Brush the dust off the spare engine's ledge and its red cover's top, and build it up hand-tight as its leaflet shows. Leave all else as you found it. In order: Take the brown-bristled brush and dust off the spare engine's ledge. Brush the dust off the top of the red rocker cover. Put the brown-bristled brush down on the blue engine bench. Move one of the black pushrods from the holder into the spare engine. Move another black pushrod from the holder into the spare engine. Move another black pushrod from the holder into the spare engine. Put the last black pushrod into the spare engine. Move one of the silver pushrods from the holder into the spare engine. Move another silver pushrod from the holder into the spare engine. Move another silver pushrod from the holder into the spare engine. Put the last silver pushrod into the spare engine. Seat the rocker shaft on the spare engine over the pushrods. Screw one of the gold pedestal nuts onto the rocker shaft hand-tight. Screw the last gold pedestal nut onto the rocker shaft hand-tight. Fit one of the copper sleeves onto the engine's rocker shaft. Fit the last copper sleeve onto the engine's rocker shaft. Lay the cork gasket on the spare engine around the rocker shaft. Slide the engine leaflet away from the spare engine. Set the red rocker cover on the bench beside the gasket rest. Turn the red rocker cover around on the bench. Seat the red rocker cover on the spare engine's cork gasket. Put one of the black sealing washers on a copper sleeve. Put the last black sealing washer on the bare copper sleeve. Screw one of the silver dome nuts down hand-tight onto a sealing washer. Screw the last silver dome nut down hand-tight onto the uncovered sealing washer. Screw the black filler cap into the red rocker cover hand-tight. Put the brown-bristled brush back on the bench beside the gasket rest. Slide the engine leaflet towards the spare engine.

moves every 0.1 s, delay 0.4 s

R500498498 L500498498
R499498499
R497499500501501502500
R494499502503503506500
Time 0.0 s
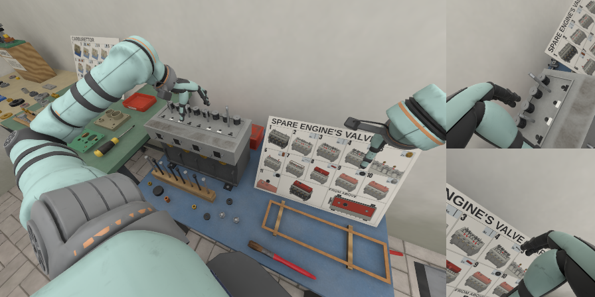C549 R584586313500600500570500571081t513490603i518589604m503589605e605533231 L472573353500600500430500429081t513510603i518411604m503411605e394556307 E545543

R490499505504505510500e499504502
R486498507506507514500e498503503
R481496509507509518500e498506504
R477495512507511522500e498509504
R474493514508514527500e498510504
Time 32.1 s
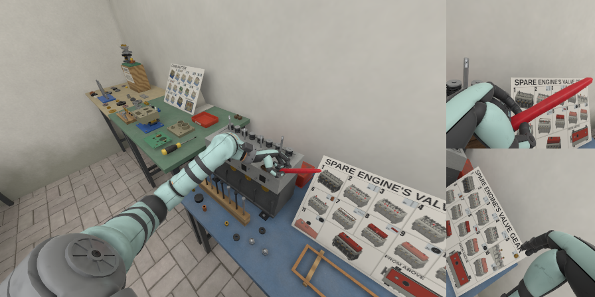C537 R624572256500600500539500592081t513490603i518589604m503590605e614524160 L542594334556552436425500434004t514473590i515450591m505462553e440602314 E535531

L513486483500503500500e514496504
L506475490
L502472495
L500475498
L499485499
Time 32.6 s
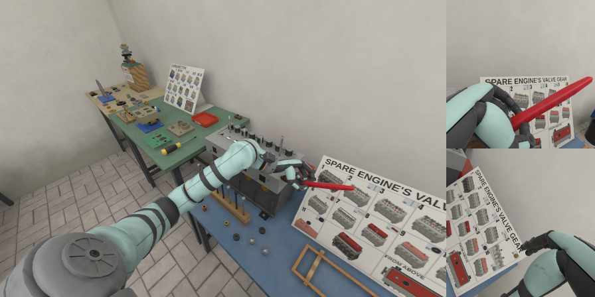C537 R624572256500600500539500592081t513490603i518589604m503590605e614524160 L553593320551552432420501440004t515473590i515450591m505462553e449604313 E535531

L499494499
hold
hold
L489491503
L479483507
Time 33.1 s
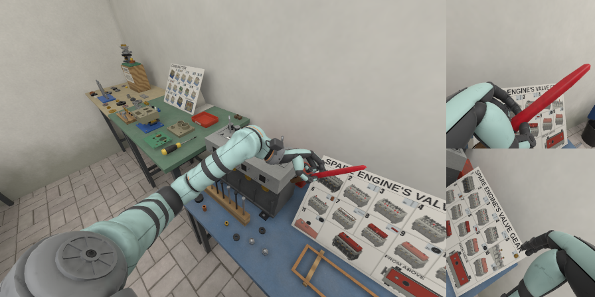C537 R624572256500600500539500592081t513490603i518589604m503590605e614524160 L555582318551552432419501441004t515473590i515450591m505462553e452599318 E535531

L470478511
L464474514e476486507
L464472517e478484507
L465473519501501501500e478479508
L465480518508500507500e475471509
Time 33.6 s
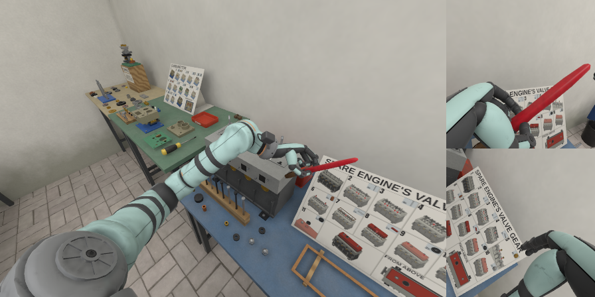C537 R624572256500600500539500592081t513490603i518589604m503590605e614524160 L549578320551552432420501441004t515473590i515450591m505462553e449596320 E535531

L464488516515498513500e473465509
L462491514518497515500e473465506
L463492514518497516500e474466503
L463492515518498516500e477465501
L464493515519498516500e478468498
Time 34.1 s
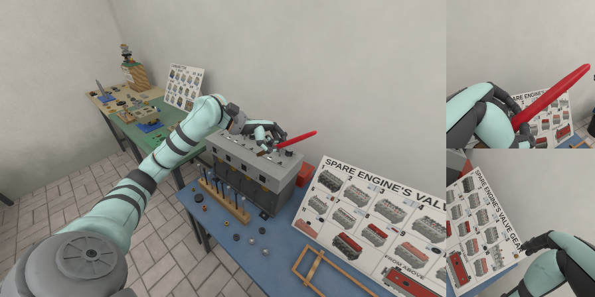C537 R624572256500600500539500592081t513490603i518589604m503590605e614524160 L530566330547562437420500440004t515473590i515450591m505462553e435585324 E535531

L464494515519498516500e480471496
L464493516518497516500e481473494
L465494515518497516500e483476493
L467494514517498515500
L473496512514498512500
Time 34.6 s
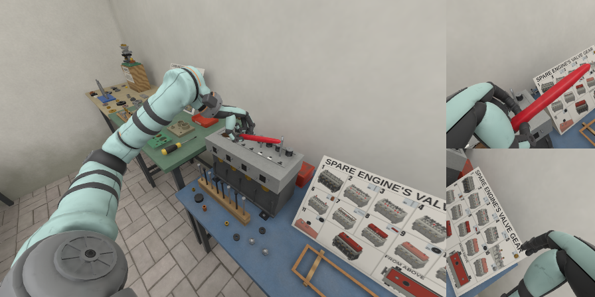C537 R624572256500600500539500592081t513490603i518589604m503590605e614524160 L509563340527590467424499435004t515473590i515450591m505462553e420566325 E535531

L480496509511498509500t504482491i504518488m500500499
L489498505506499506500
hold
L499498499
hold
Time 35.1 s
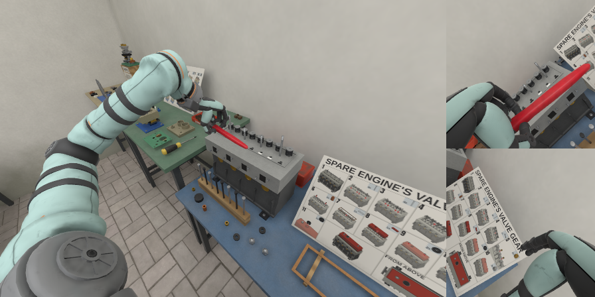C537 R624572256500600500539500592081t513490603i518589604m503590605e614524160 L491561349503600497427500432004t515473590i515450591m505462553e410554320 E535531

hold
B499502497
B497505491
B495509485
B494513479
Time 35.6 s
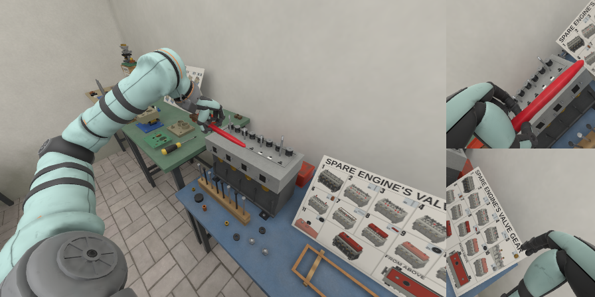C537 R624572256500600500539500592081t513490603i518589604m503590605e614524160 L489561350499600500427500431004t517473590i515451590m505462552e408552319 E535531

B492516472
B490520466
Lt501481489i504517488 B489524460
B487527454
B486530449
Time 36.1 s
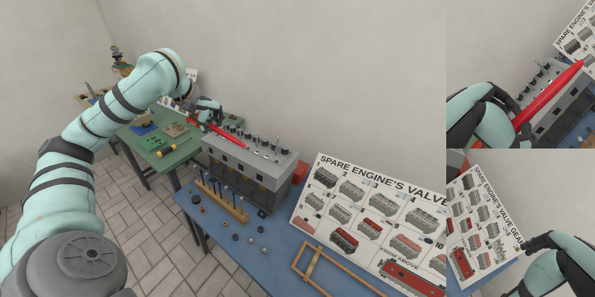C537 R624572256500600500539500592081t513490603i518589604m503590605e615524161 L489561350499600500427500431004t517473590i515451590m505462552e408552318 E535531

B485533445
B484536440
B482538436
B481540432
B481543428
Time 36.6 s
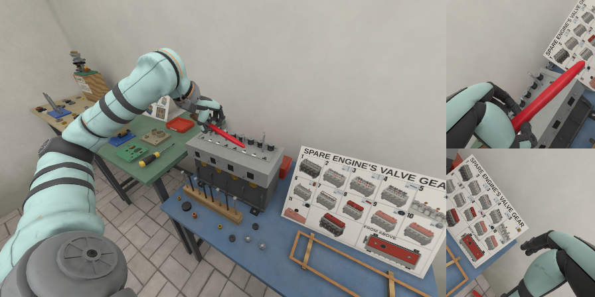C537 R624572256500600500539500592081t513490603i518589604m503590605e617524163 L489561350499600500427500431004t516473590i515451590m505462552e408552317 E535531

B481545425
B480546423
B479547421
B479549419
B479549419
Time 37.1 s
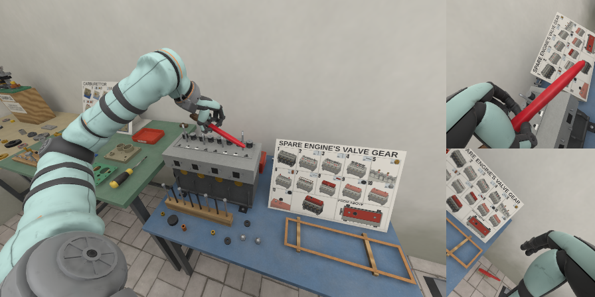C537 R624572256500600500539500592081t513490603i518589604m503590605e618524164 L489561350499600501427500431004t516473590i515451590m505462552e408552317 E535531

B479549418
B478550417
B478550418
B479549419
B480547421
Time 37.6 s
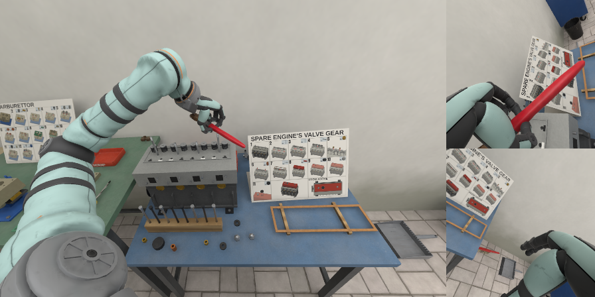C537 R624572256500600500539500592081t513490603i518589604m503590605e619524164 L489561350499600500427500431004t516473590i515451590m505462552e408552317 E535531

B480546423
B480545425
B481543428
B482541431
B483539435
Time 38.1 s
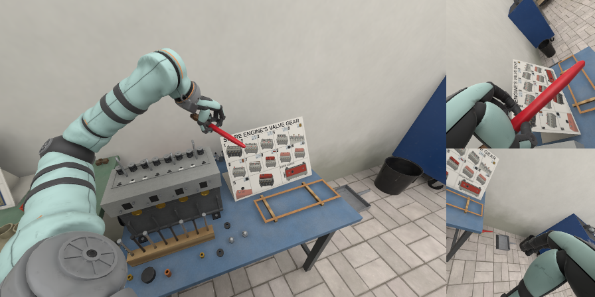C537 R624572256500600500539500592081t513490603i518589604m503590605e619524164 L489561350499600500427500431004t516473590i515451590m505462552e409552317 E535531

B483536440
B484533444
B486531449
B488528454
B489524459
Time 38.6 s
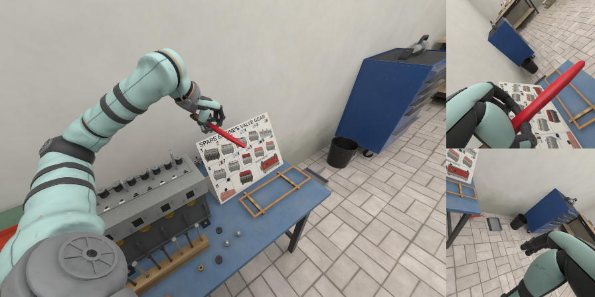C537 R624572256500600500539500592081t513490603i518589604m503590605e618524163 L489561350499600500427500431004t516473590i515451590m505462552e409552317 E535531

B490520465
B491517471
B493513477
B495509484
B497506490
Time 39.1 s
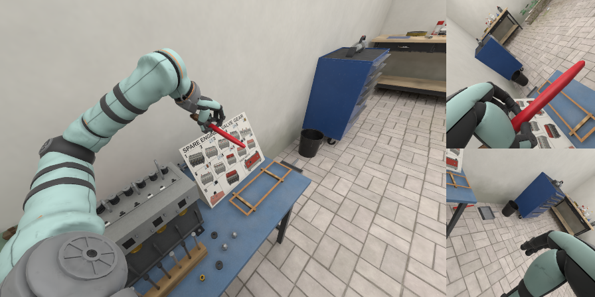C537 R624572256500600500539500592081t513490603i518589604m503590605e617524162 L489561350499600500427500431004t516473590i515451590m505462552e409552318 E535531

hold
L501499499
hold
hold
Lt500481489
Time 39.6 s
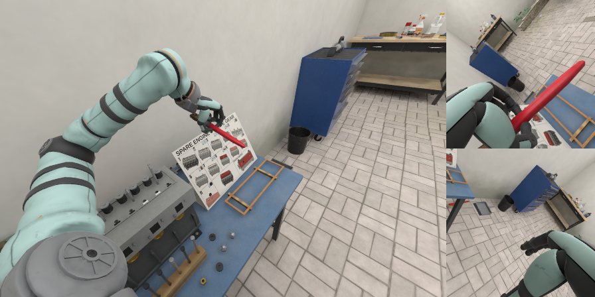C537 R624572256500600500539500592081t513490603i518589604m503590605e615524161 L489561350499600500427500431004t516473590i515451590m505462552e409552319 E535531

hold
hold
hold
hold
E508501
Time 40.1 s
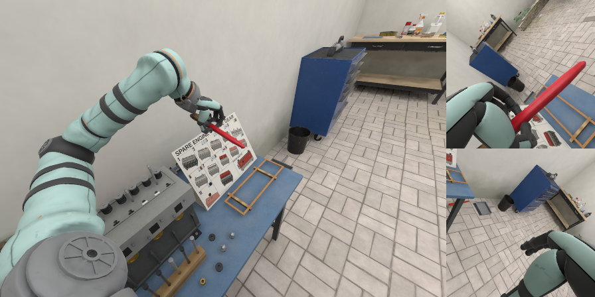C537 R624572256500600500539500592081t513490603i518589604m503590605e614524160 L489561350499600500427500431004t515473590i515451590m505462552e408552319 E535531

E531505
E564511
E595516
E615520
E620521
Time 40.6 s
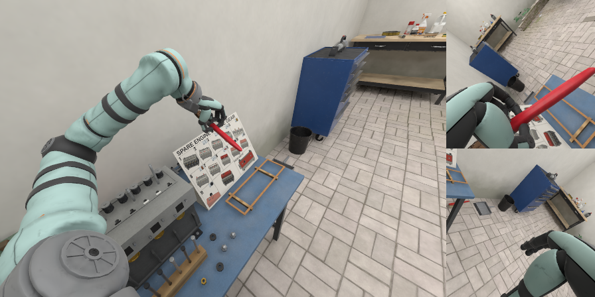C537 R624572254500600500540500591081t513490603i518589604m503590605e613524158 L491561350499600500426500433004t513473590i515451590m505462552e410552321 E536531

E607519
E579514
hold
hold
hold
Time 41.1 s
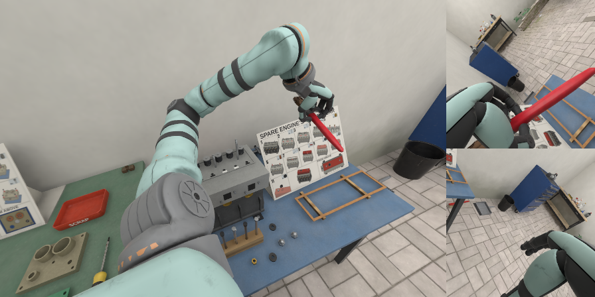C539 R622571186500600500582500557081t513490603i518589604m503590605e563524110 L559560338500600501402500481004t513473590i515451590m505462552e474551355 E567536

hold
hold
hold
Lt504481489i503516489
Le498494500
Le489481501
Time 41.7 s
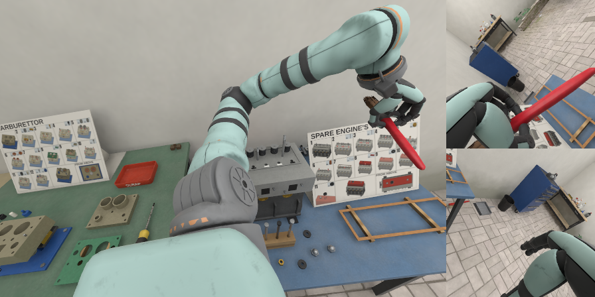C539 R612571162500600500592500539081t513490603i518589604m503590605e538523100 L581560323500600501400500502004t513473590i515451590m505462552e503551358 E580539

Le485470499
Le485466497
Le488471496
Le489476496
Le493482496
hold
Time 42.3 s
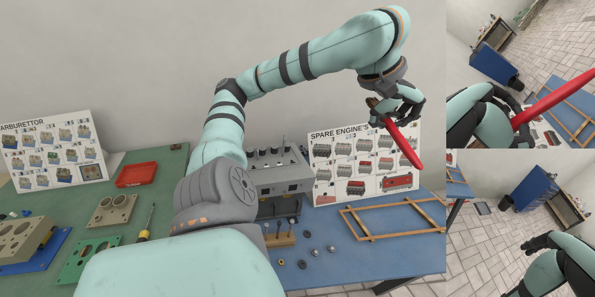C539 R612571162500600500592500539081t513490603i518589604m503590605e538523100 L581560323499600501400499502004t513473590i517451590m505462552e498543358 E580539

hold
hold
L502502509497493497500
L507505517494485495500t505481488
L509507522491481494500
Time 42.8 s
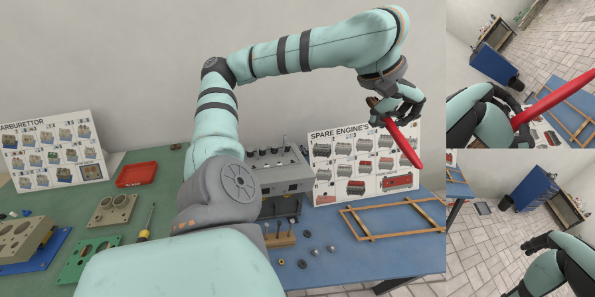C539 R612571162500600500592500539081t513490603i518589604m503590605e538523100 L581560323500600501400500502004t513473590i517451590m505462552e493531356 E580539

L510508526490479493500
L509509530491478492500
L507509533491478491500
L505509535491478490500
L502509538491479489500
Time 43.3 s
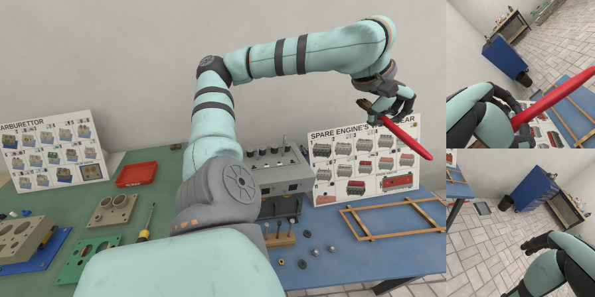C539 R612571162500600500592500539081t513490603i518589604m503590605e538523100 L585563329506600493402505483004t515473590i517451590m505462552e490530355 E580539

L498509542490480487500
L494509544490480487500
L488508546490481487500
L482508546489483487500
L475508545488485487500
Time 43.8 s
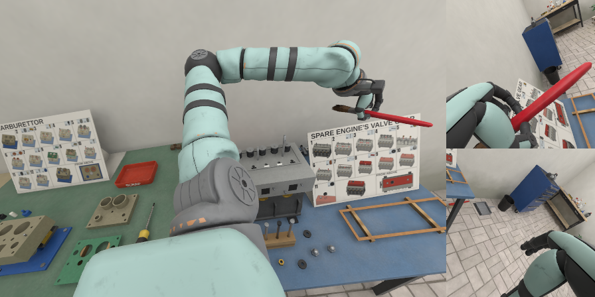C539 R612571162500600500592500539081t513490603i518589604m503590605e538523100 L590568348529594481419513443004t516473590i517451590m505462552e484525353 E580539

L471507540488487489500
L480503523493493494500
L493500507
L499499500500499500500
hold
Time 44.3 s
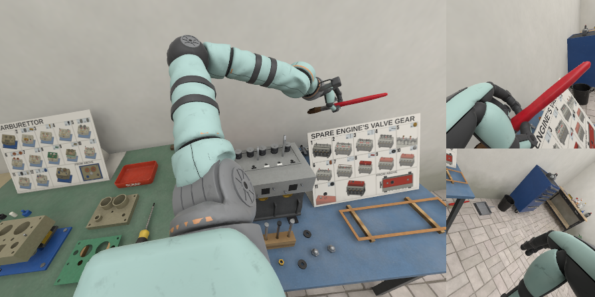C539 R612571162500600500592500539081t513490603i518589604m503590605e538523100 L583573373557578477447514417004t516473590i516451590m505462552e477517349 E580539

hold
hold
hold
L499497498
hold
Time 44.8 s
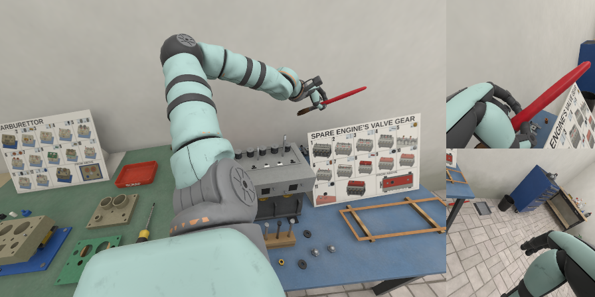C539 R612571162500600500592500539081t513490603i518589604m503590605e538523100 L578575379563574476453511412004t516473590i516451590m505462552e475517348 E580539

L499498498
hold
hold
L487500508496498499500
L474503516491496498500
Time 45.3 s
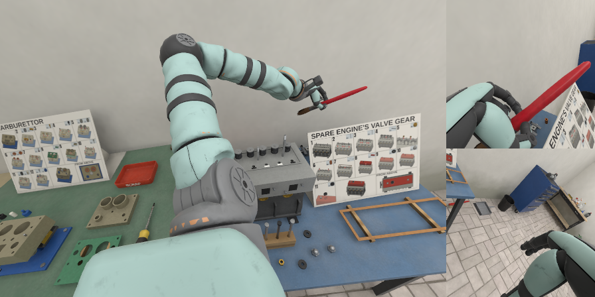C539 R612571162500600500592500539081t513490603i518589604m503590605e538523100 L578574379563574476453511412004t516473590i516451590m505462552e475516348 E580539

L464505520488495498500
L459506520486495499500
L458508517484495501500
L461513515484495503500
L473522516490497502500
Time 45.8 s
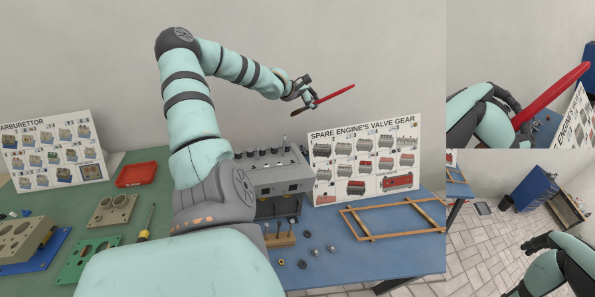C540 R612571162500600500592500539081t513490603i518589604m503590605e538523100 L571575384565570472457504410004t516473590i516451590m505462552e474513346 E580539

L486532517497499501500
L494537517
L498538516
L499539513
L500540510
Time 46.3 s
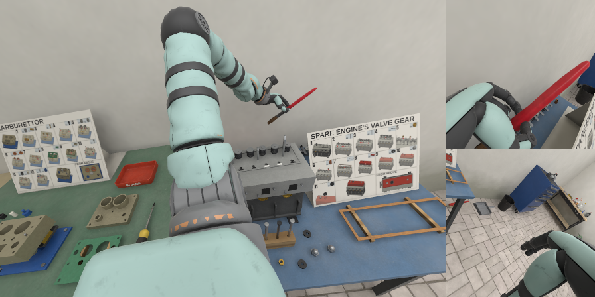C539 R612571162500600500592500539081t513490603i518589604m503590605e538523101 L553585394567563461464481409004t516473590i516451590m505462552e481506342 E580539

L500540508
L500540506
L499541504
L496539503
L483528503501497501500
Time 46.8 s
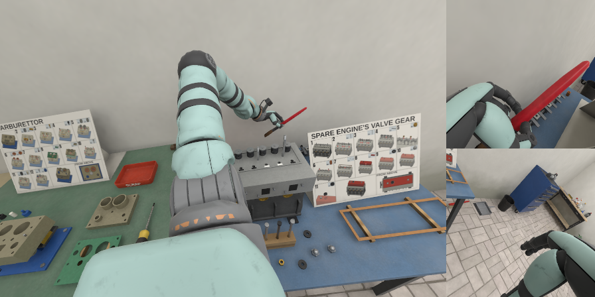C540 R612570162500600500592500539081t513490603i518589604m503590605e538523100 L552607401567563460464481409004t516473590i516451590m505462552e481525353 E580539

L468516502502495503500
L460507502502494504500
L458502502501494504500
L457501502501495504500
L457500502501495504500
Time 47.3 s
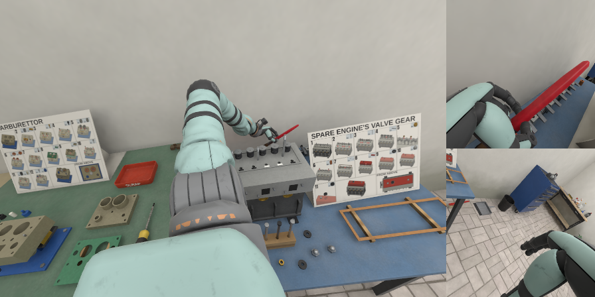C540 R612570162500600500592500539081t513490603i518589604m503590605e538523100 L546627404567564463467481408004t516473590i516451590m505462552e480543357 E580539

L457501502501495504500
L459501503501495504500
L465500502500495503500
L474499501500496502500
L486499500
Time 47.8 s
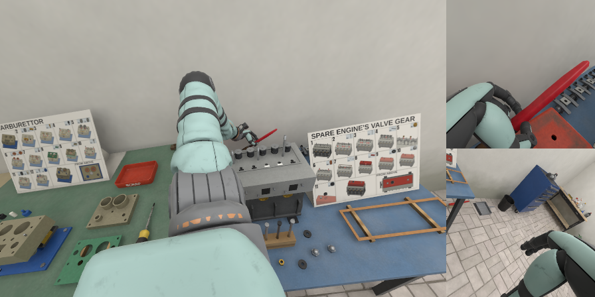C540 R612570162500600500592500539081t513490603i518589604m503590605e538523100 L523630406565570471478481404004t516473590i516451590m505462552e478537356 E580539

hold
hold
hold
L499498499
L496498499
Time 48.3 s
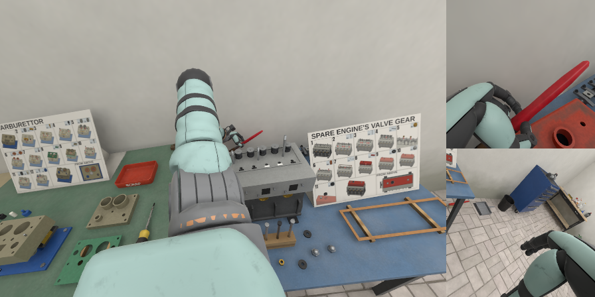C540 R612570162500600500592500539081t513490603i518589604m503590605e538523100 L509631407564573476485481403004t516473590i516451590m505462552e477535355 E580539

L484497500502496500500
L470495500504492499500
L458493499505489498500
L450493499506487498500
L448494500507487498500
L453498500506488498500
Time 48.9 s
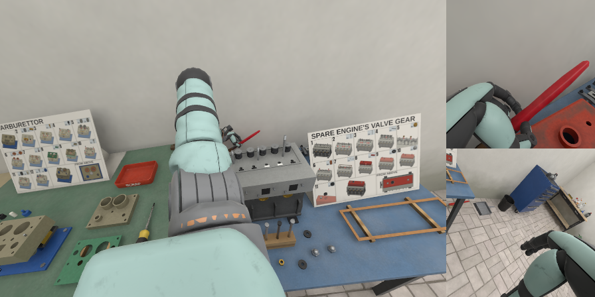C540 R612570162500600500592500539081t513490603i518589604m503590605e538523100 L504630408565573480489483402004t516473590i516451590m505462552e477535355 E580539

L472511499504492499500
L492523499502498499500
L507524499500501499500
L516518499500502499500
L524508497500503498500
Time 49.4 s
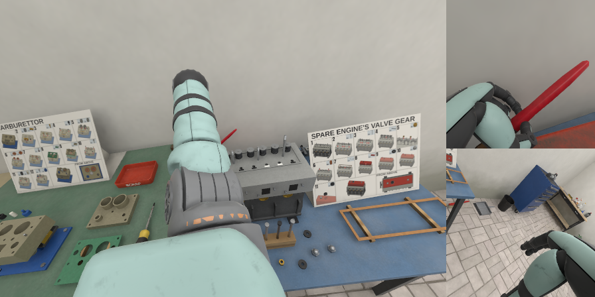C539 R612570162500600500592500539081t513490603i518589604m503590605e538523100 L479629409569572503511494401004t516473590i516451590m505462552e474535355 E580539

L530500496500503498500
L532497496500504498500
L532496497500504498500
L532497497500504498500
L532497497499505497500
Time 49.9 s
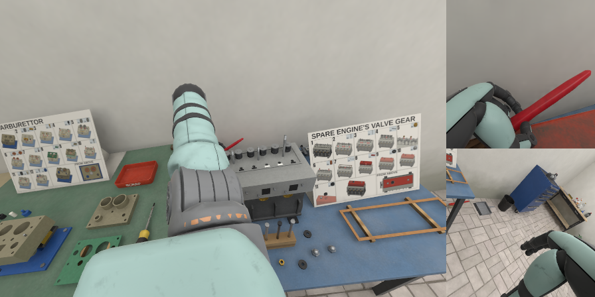C540 R612570162500600500592500539081t513490603i518589604m503590605e539523100 L487639408571570501508494401004t516473590i516451590m505462552e471544356 E580539

L532497497499505497500
L531497497500504498500
L531497497500504498500
L532497496500504497500
L532497496500504497500
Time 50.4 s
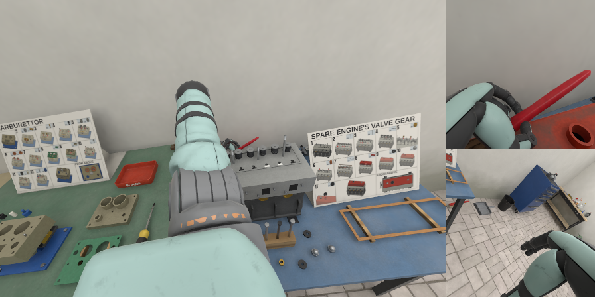C540 R612571162500600500592500539081t513490603i518589604m503590605e538523100 L506638406574567495499493400004t516473590i516451590m505462552e474543356 E580539

L532497497499505498500
L531498498499505498500
L531497498500504497500
L532497497500504497500e508508502
L532497497500504498500
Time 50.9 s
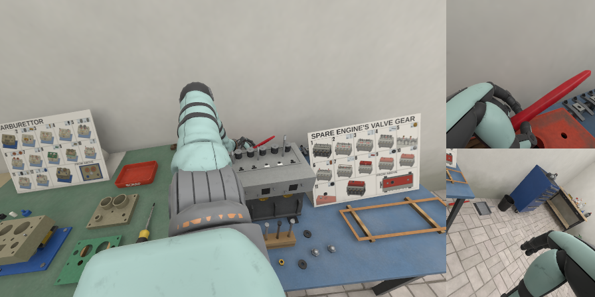C540 R612571162500600500592500539081t513490603i518589604m503590605e538523100 L524637404576564489491493401004t516473590i516451590m505462552e476544357 E580539

L532497497499504498500
L532497497499504497500
L532497497500504497500
L531497497500504498500
L531497498499505498500
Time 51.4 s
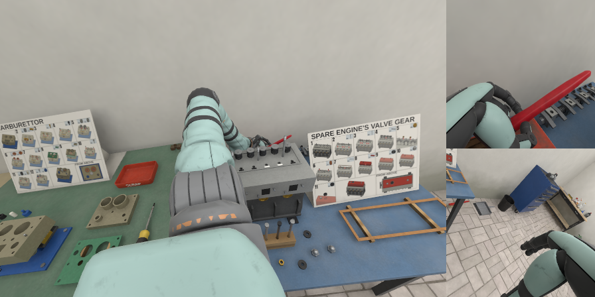C539 R612571162500600500592500539081t513490603i518589604m503590605e538523100 L543637403577561482483492402004t516473590i516450590m505462552e479549358 E580539

L531497498499505497500
L532498497500504497500
L530495498500503498500
L521484498500502499500
L510474498500501499500
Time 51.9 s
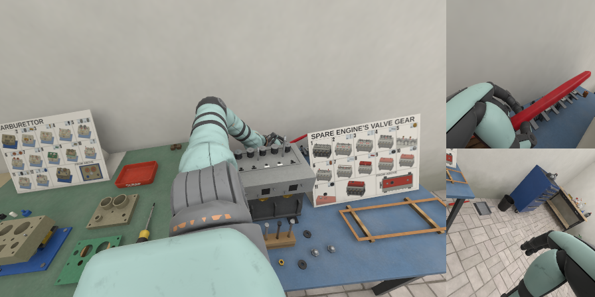C539 R612571162500600500592500539081t513490603i518589604m503590605e538523100 L561637402578557474473492404004t516473590i516450590m505462552e484556358 E580539

L503472499500501499500
L501474499
L500484498
hold
hold
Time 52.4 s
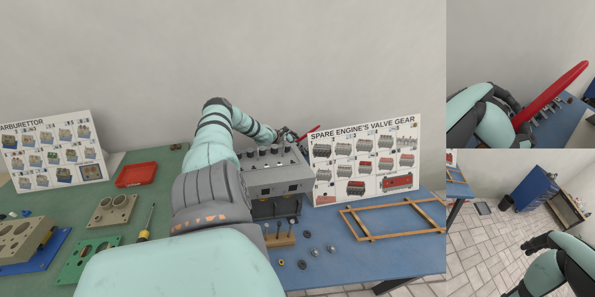C540 R612571162500600500592500539081t513490603i518589604m503590605e538523100 L573629401578555470469492405004t516473590i516450590m505462552e488557358 E580539

L500498500
hold
hold
L484498499500498501500
L468499499500497502500
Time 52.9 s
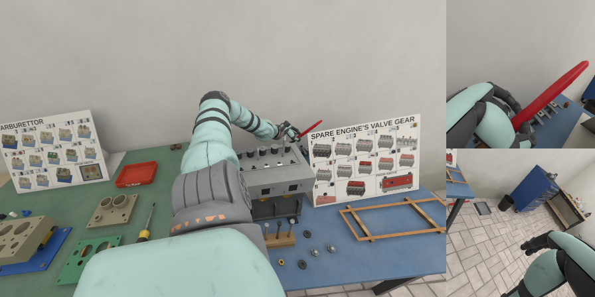C540 R612571162500600500592500539081t513490603i518589604m503590605e538523100 L573624401578555469469492405004t516473590i516450590m505462552e487552359 E580539

L457499499500496503500
L450499499500494503500
L446500499500494503500
L446501499500495504500
L446500499500495504500
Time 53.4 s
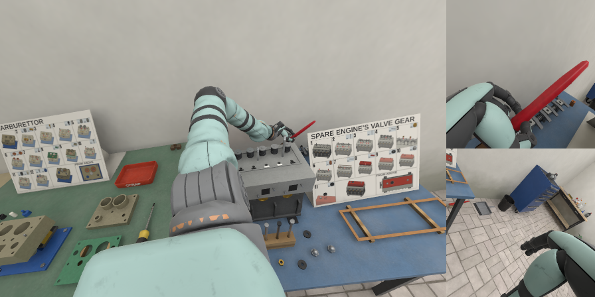C540 R612571162500600500592500539081t513490603i518589604m503590605e538523100 L564624401578556472472492404004t516473590i516450590m505462552e484549358 E580539

L446500499500494503500
L446500499500494503500
L446500500500494504500
L446500500500494504500
L446500499500494503500
